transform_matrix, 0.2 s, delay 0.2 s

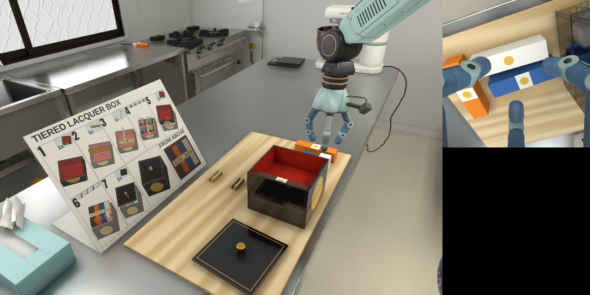R 328 -221 129, 2 8 -100, 85 52 6, 58, tips 0 -37 146, 32 19 146, -32 18 147. Base. Camera 317 577 553, 32 -80 -50, -94 -35 -4
matrix: -0.521 0.854 0.016 0.328 0.851 0.518 0.085 -0.221 0.064 0.058 -0.996 0.129; gripper: 0.058; thumb: 0.000 -0.037 0.146; index: 0.032 0.019 0.146; middle: -0.032 0.018 0.147
base: 0.000 0.000 0.000

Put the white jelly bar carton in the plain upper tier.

matrix: -0.732 0.682 0.001 0.319 0.681 0.732 0.017 -0.241 0.011 0.013 -1.000 0.076; gripper: 0.059; middle: -0.032 0.019 0.147
